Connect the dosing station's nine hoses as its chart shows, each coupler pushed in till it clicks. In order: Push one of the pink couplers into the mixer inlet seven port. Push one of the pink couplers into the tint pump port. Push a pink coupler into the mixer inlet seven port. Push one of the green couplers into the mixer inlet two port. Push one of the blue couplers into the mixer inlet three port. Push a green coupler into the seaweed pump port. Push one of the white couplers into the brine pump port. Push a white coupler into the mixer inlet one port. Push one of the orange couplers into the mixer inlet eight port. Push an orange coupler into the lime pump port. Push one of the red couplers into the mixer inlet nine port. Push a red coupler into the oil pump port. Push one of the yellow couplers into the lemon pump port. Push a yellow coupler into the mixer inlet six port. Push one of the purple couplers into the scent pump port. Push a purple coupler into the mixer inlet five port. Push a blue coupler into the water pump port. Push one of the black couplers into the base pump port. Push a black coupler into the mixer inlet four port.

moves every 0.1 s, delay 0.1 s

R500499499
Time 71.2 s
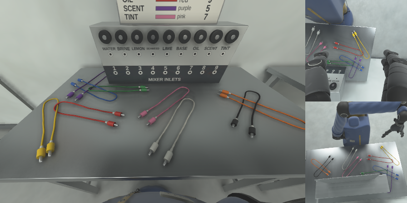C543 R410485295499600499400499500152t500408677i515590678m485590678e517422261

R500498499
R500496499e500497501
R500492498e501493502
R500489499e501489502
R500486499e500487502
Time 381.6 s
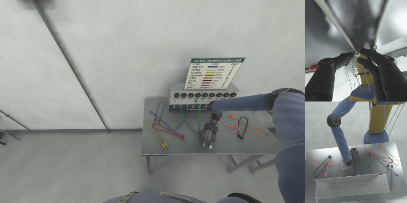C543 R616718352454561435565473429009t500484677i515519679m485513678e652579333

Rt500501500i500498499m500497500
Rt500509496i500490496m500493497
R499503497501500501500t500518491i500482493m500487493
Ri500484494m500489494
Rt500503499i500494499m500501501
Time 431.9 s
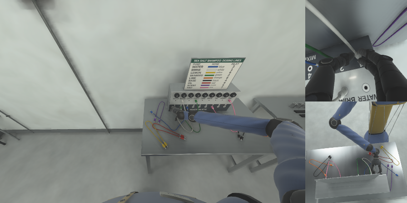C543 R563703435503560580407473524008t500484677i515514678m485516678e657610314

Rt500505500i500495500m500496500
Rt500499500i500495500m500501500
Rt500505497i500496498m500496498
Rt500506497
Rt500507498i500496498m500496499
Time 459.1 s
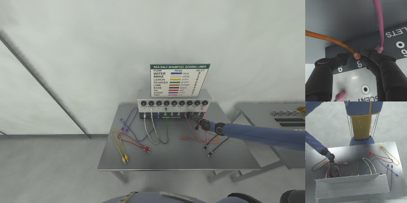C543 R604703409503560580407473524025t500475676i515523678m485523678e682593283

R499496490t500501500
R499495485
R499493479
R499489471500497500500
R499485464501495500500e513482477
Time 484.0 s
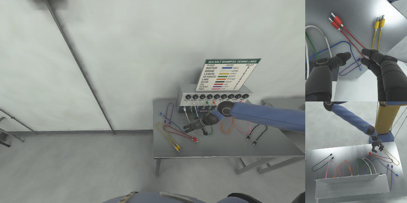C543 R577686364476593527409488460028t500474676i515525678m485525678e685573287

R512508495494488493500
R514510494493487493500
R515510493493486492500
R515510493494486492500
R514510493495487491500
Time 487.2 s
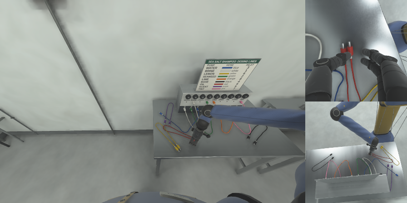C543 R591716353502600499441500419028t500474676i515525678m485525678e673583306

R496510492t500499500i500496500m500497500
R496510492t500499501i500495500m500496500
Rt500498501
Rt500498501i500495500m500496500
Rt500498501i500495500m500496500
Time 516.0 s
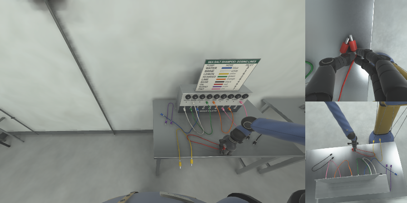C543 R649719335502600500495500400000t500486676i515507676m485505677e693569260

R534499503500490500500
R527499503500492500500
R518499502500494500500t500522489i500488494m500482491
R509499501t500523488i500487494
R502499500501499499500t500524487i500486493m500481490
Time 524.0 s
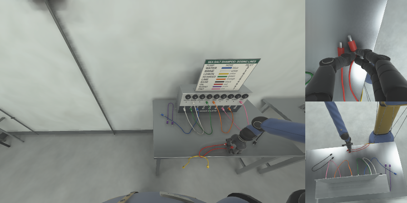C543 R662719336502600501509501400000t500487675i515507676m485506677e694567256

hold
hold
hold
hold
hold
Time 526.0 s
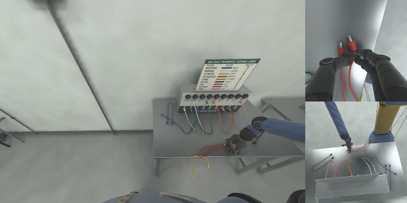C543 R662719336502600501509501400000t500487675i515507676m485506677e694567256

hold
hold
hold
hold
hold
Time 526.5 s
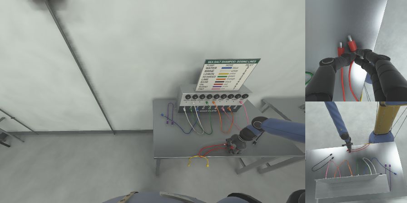C543 R662719336502600501509501400000t500487675i515507676m485506677e694567256

hold
hold
hold
hold
hold
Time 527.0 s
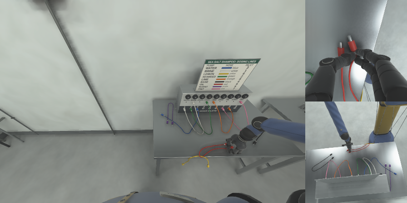C543 R662719336502600501509501400000t500487675i515507676m485506677e694567256

hold
hold
hold
hold
hold
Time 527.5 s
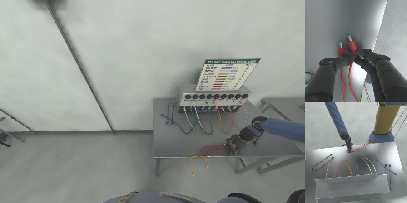C543 R662719336502600501509501400000t500487675i515507676m485506677e694567256

hold
hold
hold
hold
hold
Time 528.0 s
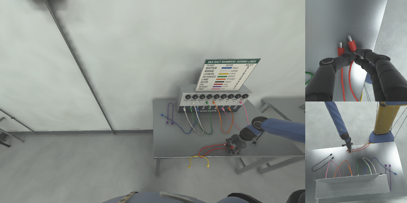C543 R662719336502600501509501400000t500487675i515507676m485506677e694567256

hold
hold
hold
hold
hold
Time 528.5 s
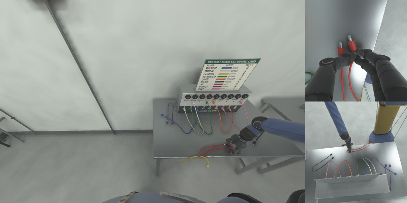C543 R662719336502600501509501400000t500487675i515507676m485506677e694567256

hold
hold
hold
hold
hold
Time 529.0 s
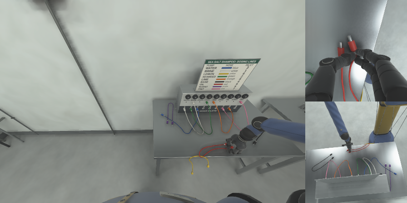C543 R662719336502600501509501400000t500487675i515507676m485506677e694567256

hold
hold
hold
hold
hold
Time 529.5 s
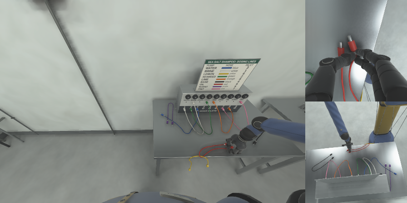C543 R662719336502600501509501400000t500487675i515507676m485506677e694567256

hold
hold
hold
hold
hold
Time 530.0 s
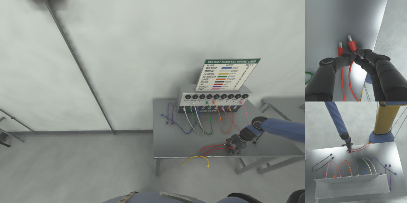C543 R662719336502600501509501400000t500487675i515507676m485505677e694567256

hold
hold
hold
hold
hold
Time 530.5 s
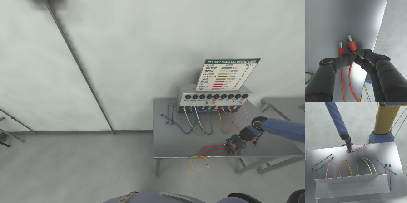C543 R662719336502600501509501400000t500487675i515507676m485505677e694567256

hold
hold
hold
hold
hold
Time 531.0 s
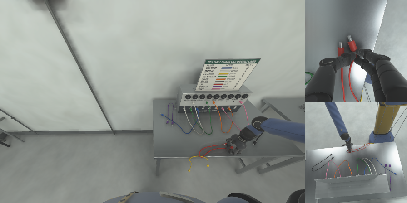C543 R662719336502600501509501400000t500487675i515507676m485505677e694567256

hold
hold
hold
hold
hold
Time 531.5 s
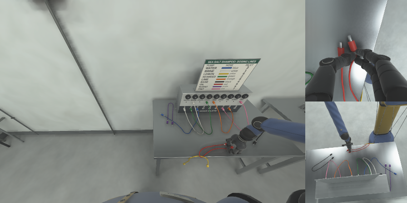C543 R662719336502600501509501400000t500487675i515507676m485505677e694567256

hold
hold
hold
hold
hold
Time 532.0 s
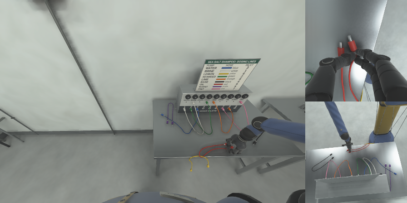C543 R662719336502600501509501400000t500487675i515507676m485505677e694567256

hold
hold
hold
hold
hold
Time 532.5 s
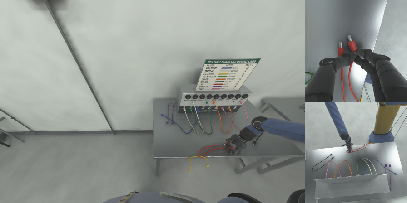C543 R662719336502600501509501400000t500487675i515507676m485505677e694567256

hold
hold
hold
hold
hold
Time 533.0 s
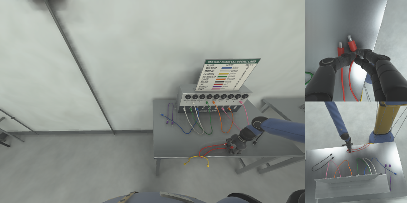C543 R662719336502600501509501400000t500487675i515507676m485505677e694567256

hold
hold
hold
hold
hold
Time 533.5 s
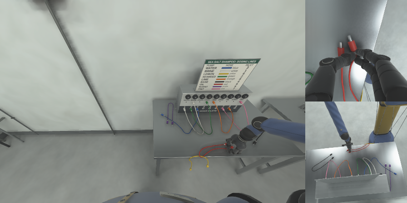C543 R662719336502600501509501400000t500487675i515507676m485505677e694567256

hold
hold
hold
hold
hold
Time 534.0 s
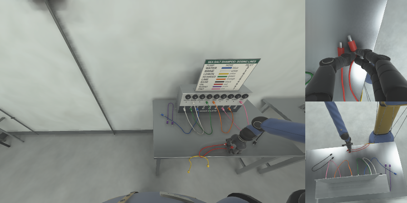C543 R662719336502600501509501400000t500487675i515507676m485505677e694567256

hold
hold
hold
hold
hold
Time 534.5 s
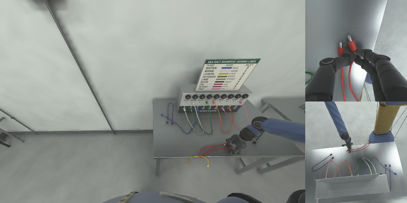C543 R662719336502600501509501400000t500487675i515507676m485505677e694567256

hold
hold
hold
hold
hold
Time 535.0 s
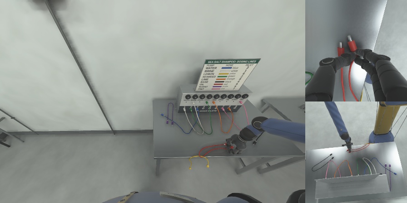C543 R662719336502600501509501400000t500487675i515507676m485505677e694567256

hold
hold
hold
hold
hold
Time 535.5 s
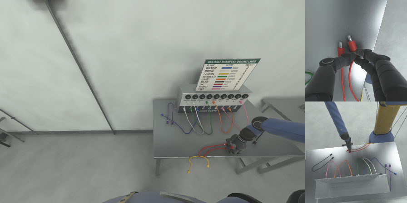C543 R662719336502600501509501400000t500487675i515507676m485505677e694567256

hold
hold
hold
hold
hold
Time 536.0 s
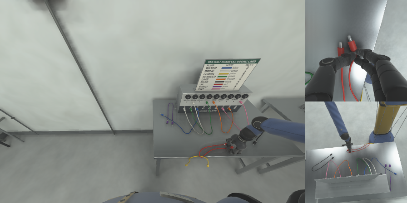C543 R662719336502600501509501400000t500487675i515507676m485505677e694567256

hold
hold
hold
hold
hold
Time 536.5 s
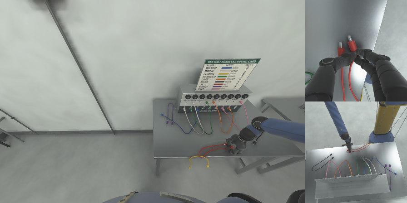C543 R662719336502600501509501400000t500487675i515507676m485505677e694567256

hold
hold
hold
hold
hold
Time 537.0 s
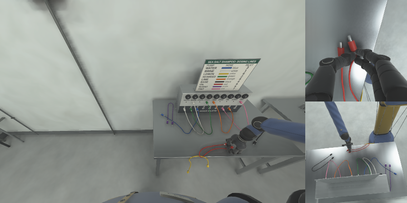C543 R662719336502600501509501400000t500487675i515507676m485505677e694567256

hold
hold
hold
hold
hold
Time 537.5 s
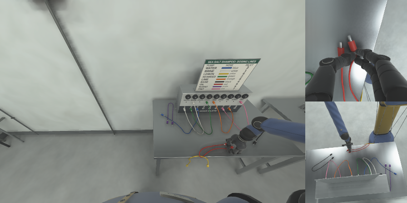C543 R662719336502600501509501400000t500487675i515507676m485505677e694567256

hold
hold
hold
hold
hold
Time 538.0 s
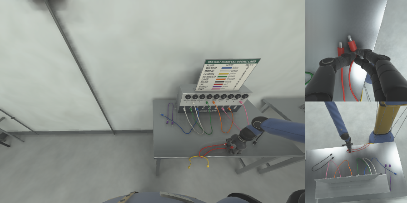C543 R662719336502600501509501400000t500487675i515507676m485505677e694567256

hold
hold
hold
hold
hold
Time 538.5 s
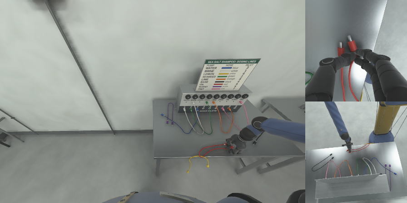C543 R662719336502600501509501400000t500487675i515507676m485505677e694567256

hold
hold
hold
hold
hold
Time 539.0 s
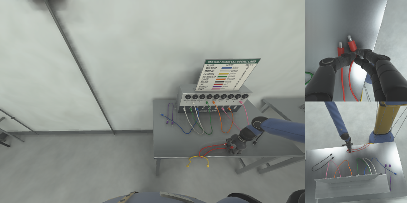C543 R662719336502600501509501400000t500487675i515507676m485505677e694567256

hold
hold
hold
hold
hold
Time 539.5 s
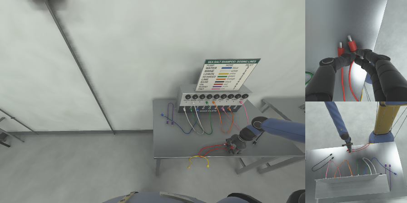C543 R662719336502600501509501400000t500487675i515507676m485505677e694567256

hold
hold
hold
hold
hold
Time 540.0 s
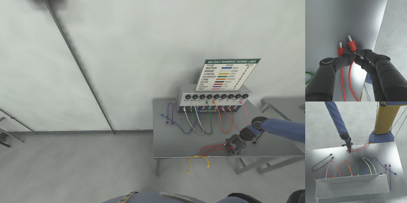C543 R662719336502600501509501400000t500487675i515507676m485505677e694567256

hold
hold
hold
hold
hold
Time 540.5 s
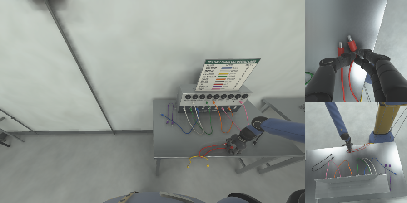C543 R662719336502600501509501400000t500487675i515507676m485505677e694567256

hold
hold
hold
hold
hold
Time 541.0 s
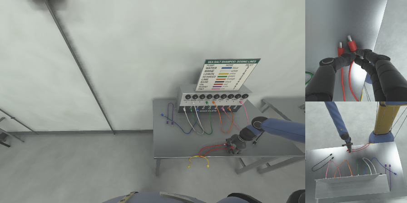C543 R662719336502600501509501400000t500487675i515507676m485505677e694567256

hold
hold
hold
hold
hold
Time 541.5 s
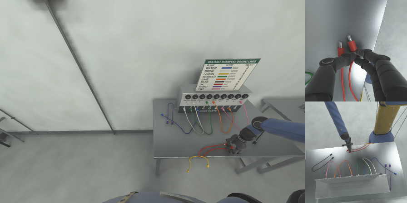C543 R662719336502600501509501400000t500487675i515507676m485505677e694567256

Rt500519491i500490495m500486493
Rt500507497i500500499m500499498
Rt500496501i500508502m500510501
Rt500494501i500510502m500512501
Rt500493501i500508502m500512501
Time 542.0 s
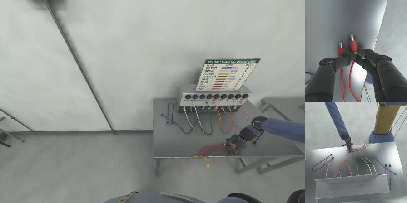C543 R662719336502600501509501400002t500486675i515512677m485510677e694567256

Rt500494501m500510501
Rt500495501i500501500m500508501
Rt500497501
R497499498t500500501i500499499m500501500
R495499498t500505499i500496499m500496500
